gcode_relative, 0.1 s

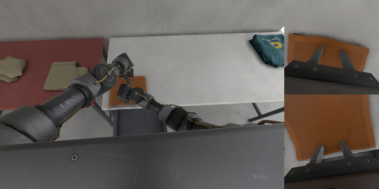R 481 64 837, 27 0 -96, -2 -100 0, 54. L 665 70 835, 25 -1 -97, -2 -100 0, 55. Base. Camera 114 -5 1583, 47 -4 -88, -7 -100 0

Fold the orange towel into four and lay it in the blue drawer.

T1 G91 G1 X0.6 Y0.8 Z-0.6 A0.0 B0.1 C-0.2 S53.7
T2 G91 G1 X0.0 Y0.0 Z-0.6
